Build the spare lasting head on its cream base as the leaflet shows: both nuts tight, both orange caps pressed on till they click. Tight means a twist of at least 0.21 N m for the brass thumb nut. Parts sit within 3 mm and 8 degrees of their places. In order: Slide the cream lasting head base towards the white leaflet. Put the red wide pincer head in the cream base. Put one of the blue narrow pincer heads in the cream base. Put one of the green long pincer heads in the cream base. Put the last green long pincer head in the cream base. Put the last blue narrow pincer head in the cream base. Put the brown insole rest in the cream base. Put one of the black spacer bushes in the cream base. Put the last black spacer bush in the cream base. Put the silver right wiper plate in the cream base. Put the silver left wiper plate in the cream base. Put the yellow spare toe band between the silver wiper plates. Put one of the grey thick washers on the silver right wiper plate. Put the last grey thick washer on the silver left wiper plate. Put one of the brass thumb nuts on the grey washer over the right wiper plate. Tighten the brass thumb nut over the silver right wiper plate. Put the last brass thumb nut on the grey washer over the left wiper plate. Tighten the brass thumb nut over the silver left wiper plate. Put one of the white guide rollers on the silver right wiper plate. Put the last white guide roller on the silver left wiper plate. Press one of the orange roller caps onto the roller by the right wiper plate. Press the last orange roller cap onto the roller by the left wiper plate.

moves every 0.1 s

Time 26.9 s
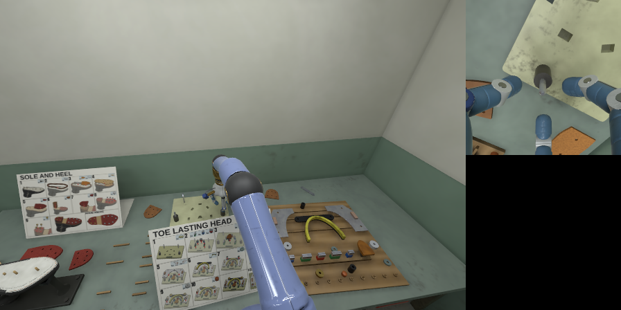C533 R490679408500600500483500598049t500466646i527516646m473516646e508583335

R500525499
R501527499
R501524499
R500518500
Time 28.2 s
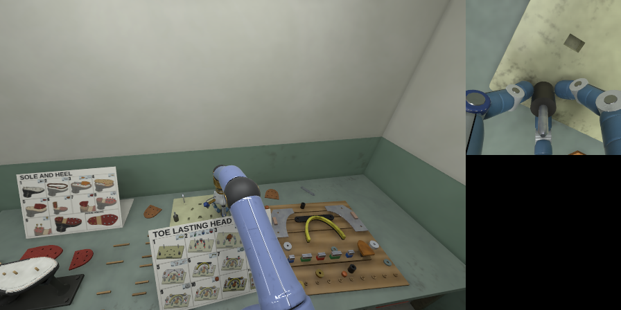C533 R490691408500600500483500598024t500481647i518510647m483510647e507590338

Rt500515493i482489490m518489490
Rt500525485i471483478m529483478
Rt500531479i464479468m535480469
Rt500526484i470483476m529483477
Rt500521488i474485482m524486483
Rt500522487i473484480m526485481
Rt500521488i474485482m524486483
hold
Rt500523487i473484480m526485481
R500498499t500527483i468481474m531482475
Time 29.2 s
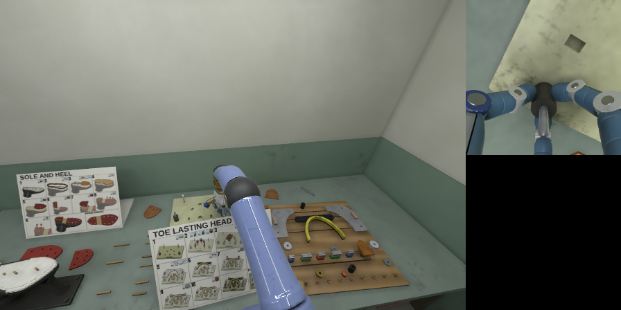C533 R490691408500600500482500598017t500483645i515509645m486508644e507590338

R501498494t500530481i465480470m533481471
R502498488t500527483i467481473m531482474
R502498482t500521488i473483480m526484481
R503498477t500522485i469479475m529480476e496483491
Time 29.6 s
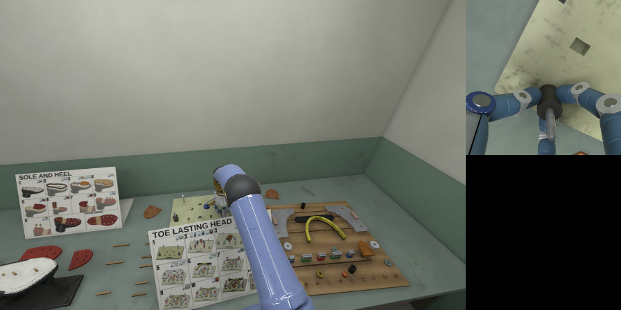C534 R490691405500600501482499598018t500489643i515514646m486513645e508586335

R503499474t500522485i466475470m533476471
R503500472t500520486i464471467m534473468
R504500472
R504500471t500517487m535471467
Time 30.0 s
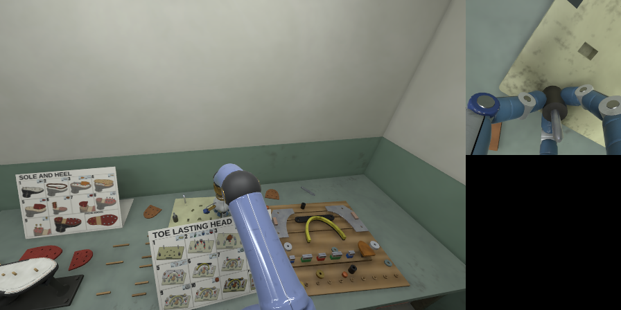C534 R491691399500600502483498598019t500495640i515520646m486517646e507580332

R505500471
R505500470
R506500469t500515488i464467466
R506500470
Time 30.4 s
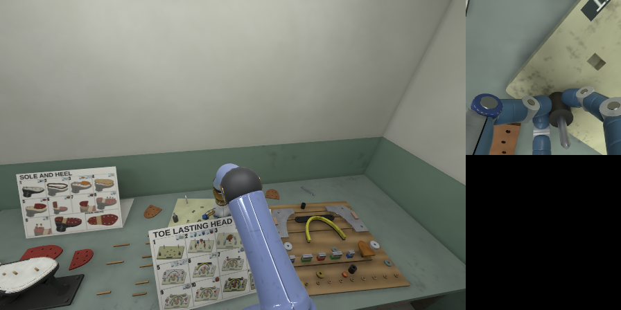C533 R492691389500600501482499598000t500500636i504508640m492503641e507575330

R509500474498501499500t500511492i463465465m529486475
R503500484t500512493i477481478m529486476
R499501501500500500500t500513493 B500500500
Rt500514492i477481477m529487475
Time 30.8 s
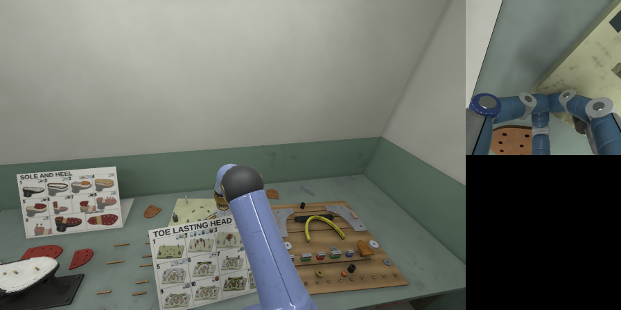C533 R492691386500600501483499598000t500498638i502507641m491501642e507572328

R501500504t500516490i476480474m531486473
Ri475479474m532485472
hold
R500499500t500486508i510502505m495506504
R500494500
